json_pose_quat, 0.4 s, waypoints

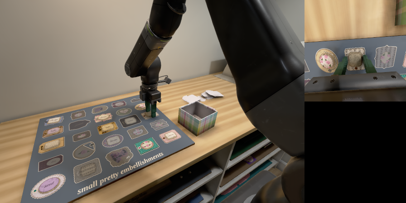R 597 10 22, 0 -1 -100, -100 -1 0, 43. Base. Camera 85 276 403, 77 -41 -49, -48 -88 -1
{"arm": {"position": [0.597, 0.010, 0.022], "rotation": [0.002, 0.710, -0.704, 0.002], "gripper": 0.043}, "base": [0.000, 0.000, 0.000]}

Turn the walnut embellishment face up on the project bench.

{"arm": {"position": [0.598, -0.006, 0.045], "rotation": [0.008, 0.777, -0.629, 0.010], "gripper": 0.079}, "base": [0.000, 0.001, 0.000]}
